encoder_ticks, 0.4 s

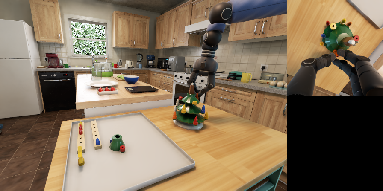R joints 128 61 -130 119 -71 10 133, 656 -410 161, 8 6 -100, 98 20 9, 0, tips 0 -10 175, 15 15 178, -15 2 175. Torso joints 663. Base. Camera 370 261 318, 69 -67 -26, -69 -72 3
3500,2745,570,3406,1240,2165,3561,0,0,-10,175,15,15,178,-15,2,175,663,0,0,2048

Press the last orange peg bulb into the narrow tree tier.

3500,2744,569,3406,1239,2164,3562,12,0,-19,176,15,23,178,-15,15,177,663,0,0,2048
